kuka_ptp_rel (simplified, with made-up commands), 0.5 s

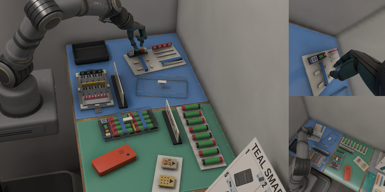R joints -141 -30 -108 111 -67 35 36, 504 159 88, 9 -20 -97, 87 50 -2, 6, tips 12 26 104, 13 53 106, 5 37 62. Torso joints 470. Base. Camera 228 -1201 1043, 16 74 -66, 98 -21 1

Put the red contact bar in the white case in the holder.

PTP_REL {A1 -4.90, A2 -28.60, A3 7.58, A4 -20.08, A5 5.05, A6 7.46, A7 -54.32}
GRIP(6.6)
